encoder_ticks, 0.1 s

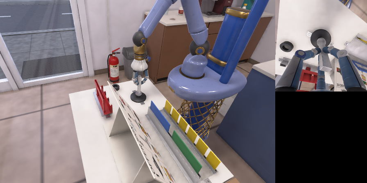R joints 38 22 34 124 -14 39 -82, 419 -33 114, -1 6 -100, 4 100 6, 9, tips 0 -10 145, 12 6 146, -13 7 146. Torso joints 514. Base. Camera 771 654 658, -35 -70 -62, -91 41 5
2477,2298,2438,3464,1892,2493,1113,9,0,-10,145,12,6,146,-13,7,146,514,0,0,2048

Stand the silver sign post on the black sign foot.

2471,2306,2433,3466,1885,2484,1119,0,0,-5,143,-4,3,138,2,3,138,514,0,0,2048
